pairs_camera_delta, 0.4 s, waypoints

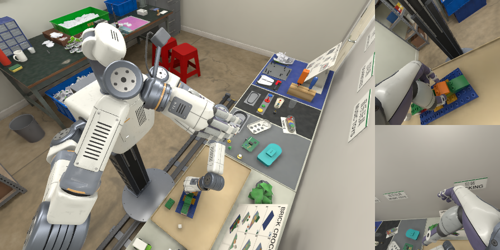R 73 -35 457, 61 2 79, 66 55 -52, 96, tips 15 -12 123, 21 106 124, 4 106 125, -13 107 122, -28 104 102. L 24 337 1009, 1 66 75, 93 27 -24, 18, tips 16 -23 124, 16 -68 125, 7 -45 63, -10 -43 56, -22 -42 51. Base. Camera 1052, 0 -64 -77

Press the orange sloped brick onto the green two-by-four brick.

R: position x=+0 y=+0 z=+0 | L: position x=+0 y=+4 z=+6 grip=-18 thumb thumb_x=+3 thumb_y=-37 thumb_z=-14 index index_x=+6 index_y=+34 index_z=-15 middle middle_x=+0 middle_y=+1 middle_z=+5 ring ring_x=+0 ring_y=+3 ring_z=+4 little little_x=+1 little_y=+2 little_z=+4 | base forward=+0 left=+0 turn_left=+0.0
